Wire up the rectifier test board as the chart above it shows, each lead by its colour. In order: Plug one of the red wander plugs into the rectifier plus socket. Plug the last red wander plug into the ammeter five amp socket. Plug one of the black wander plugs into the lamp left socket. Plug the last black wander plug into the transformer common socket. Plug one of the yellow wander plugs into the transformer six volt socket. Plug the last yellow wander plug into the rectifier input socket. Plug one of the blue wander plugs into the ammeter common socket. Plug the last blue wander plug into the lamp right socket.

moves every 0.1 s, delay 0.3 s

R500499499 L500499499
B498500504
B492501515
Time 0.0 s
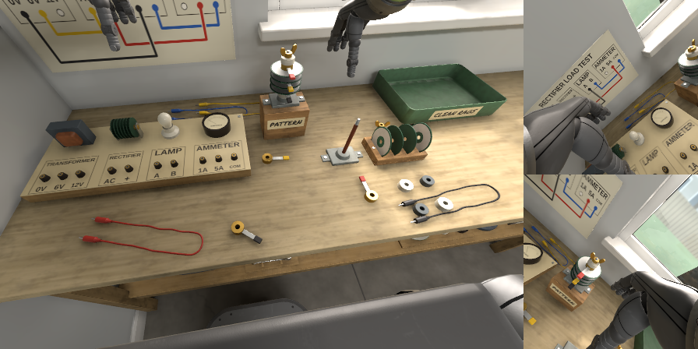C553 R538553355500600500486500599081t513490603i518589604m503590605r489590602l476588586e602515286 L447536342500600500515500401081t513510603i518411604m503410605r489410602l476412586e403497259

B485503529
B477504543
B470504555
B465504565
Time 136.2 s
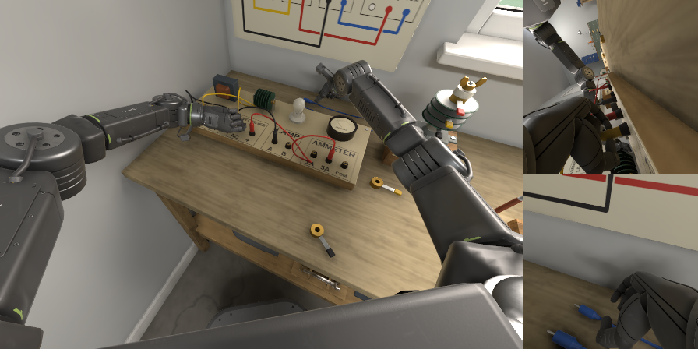C553 R549614412457587524549500587013t514521591i514558592m505536562r492534555l482533550e577582308 L485608373567541562428516568008t510475589i515448591m505462553r492464547l482465543e420563298

L487470483496494502500t501499500i500501500m500501504r500500503l500500501
L485449478492488505500m500501504r500500502l500500501
L482432476488484507500t501500500e456430473
L479425478487482508500t501500500r500500502
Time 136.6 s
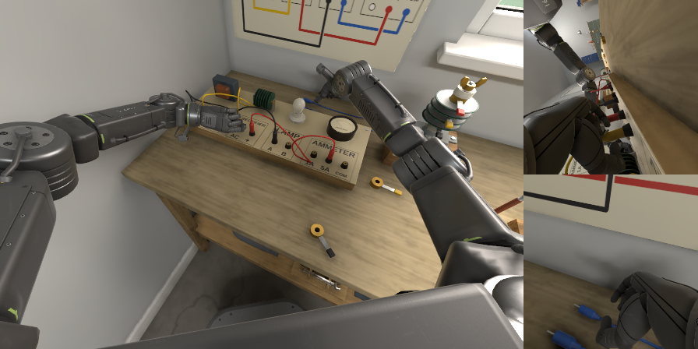C553 R549615412457587524549500587013t514521591i514558592m505536562r492534555l482533550e577582308 L483605371566541563427516566015t513479590i514442591m505463560r492465552l482467547e414560296

L475424483486482507500r500500501l500500501
R499500499 L472425488486482507500l500500501
R493506503500502500500 L470425492486482507500r500501501l500500501
R486512506500504500500 L469425494486482508500l500500501e502441470
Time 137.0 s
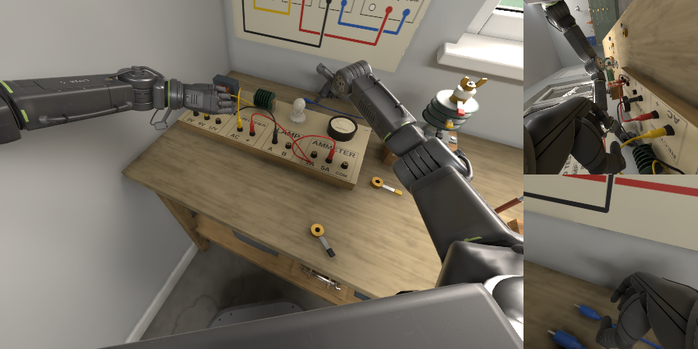C553 R549614412457587524549500587013t514521591i514558592m505536562r492534555l482533550e577582308 L476583365549555567414517548014t514479590i514442591m505464562r492465555l482467548e401536287

R481517509500506500500 L468425496486481508500e503452472
R480518509500506500500 L467428498486481508500e504464477
R485515506501505500500 L470437499488483507500l501500501e506474484
R492512502 L475449500490487505500e507483491
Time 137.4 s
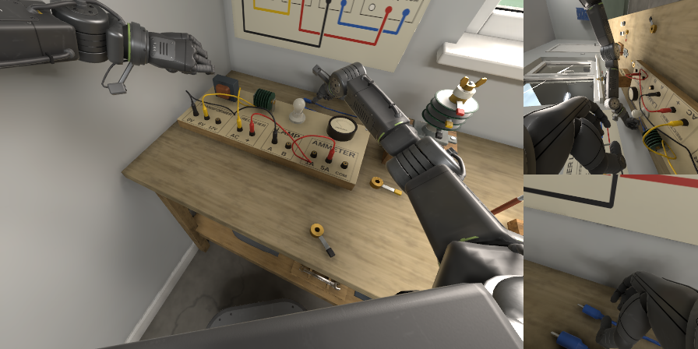C553 R545618414457587526552501585013t514521591i514558592m505536562r492534555l482533550e572582310 L465558363530569566405515527014t514479590i514442591m505464562r492466556l482467549e400516276

R498507500 L485468500494491503500e505491497
L493484500
L498495499499498501500
hold
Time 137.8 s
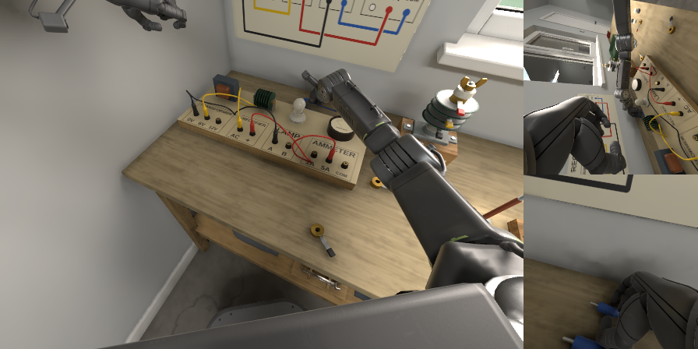C553 R542622416458586528556500583013t514521591i514558592m505536562r492534555l482533550e567582311 L456541363515578560401511509014t514479590i514442591m505464562r492466556l482467550e401508271

hold
Ri500500499
hold
hold
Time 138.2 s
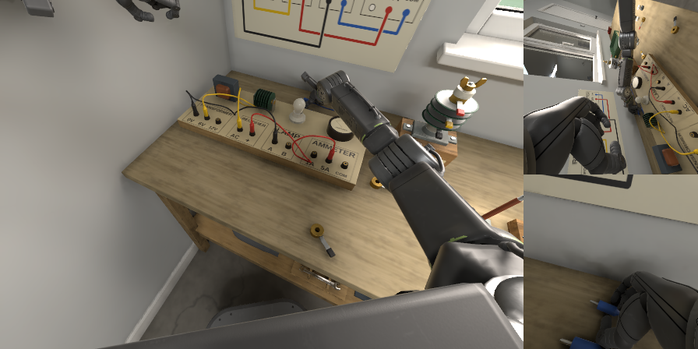C553 R542623417458586528556500583013t514521591i514558592m505536562r492534555l482533550e567582311 L455540363513579560401511507014t514479590i514442591m505464562r492466556l482467550e402508271

L501500499
hold
L501500499
hold
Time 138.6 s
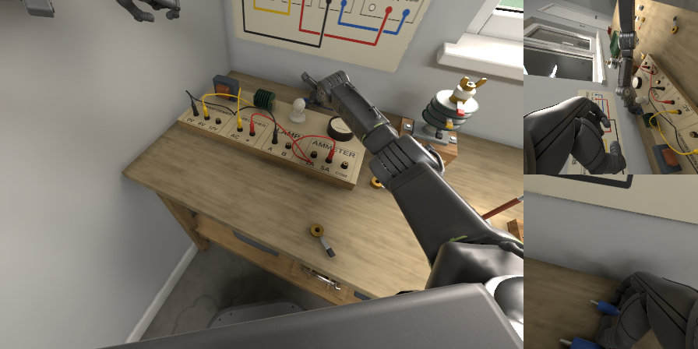C553 R542623416458586528556500583013t514521591i514557591m505536562r492534555l482533550e567582311 L455540363513579560401511507014t514479590i514442591m505464562r492466556l482467550e402508271

hold
Rt501505500i501496501
hold
Ri501495500
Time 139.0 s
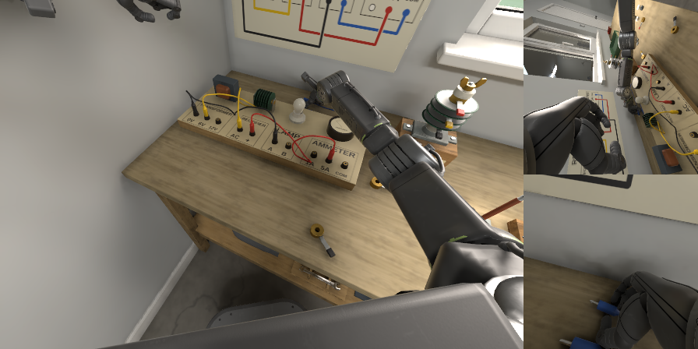C553 R542623416458586528556500583013t514521591i514558591m505536562r492534555l482533550e567582311 L456540363513579560401511507014t514479590i514442591m505464562r492466556l482467550e402508271

Ri500495500
Rt500501500i500495500
Rt500501500i500495500
Rt500502500i501495500
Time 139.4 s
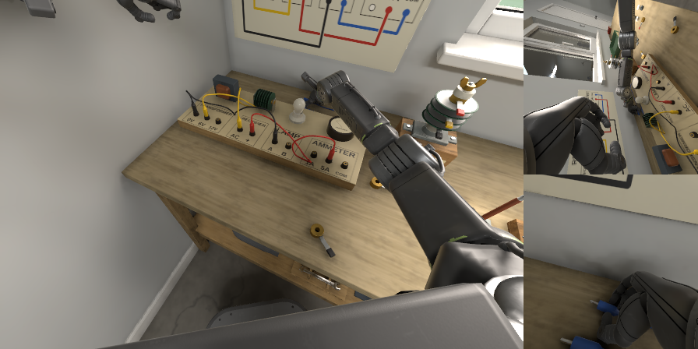C553 R542623416458586528556500583006t515526591i515552592m505536562r492534555l482533550e567582311 L456540363513579560401511507014t514479590i514442591m505464562r492466556l482467550e402508271

Rt500503498i501495497
Rt501512494i502488493m500500498r500500498l501500498
R500500498t502519489i504482487m500500497
Rt503521488i503481486r500500497
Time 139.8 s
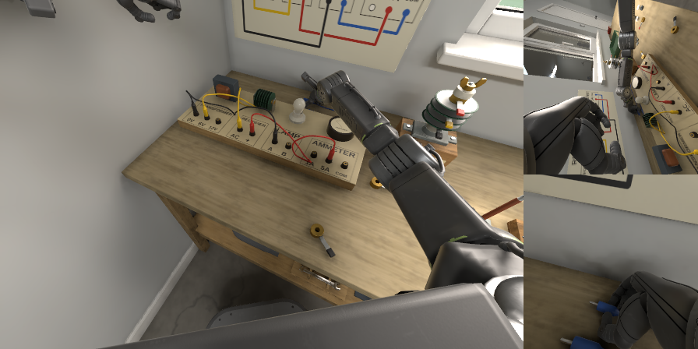C553 R542623417458586528556500583004t515526591i515548592m506536562r492534555l482533550e567582311 L456540363513579560401511507014t514479590i514442591m505464562r492466556l482467550e402508271

Ri501482487m500500497l501500498
R501497498m500500497r500500498
R501493498r500500498l500500498
R500487499m500500497r500500498l500500498
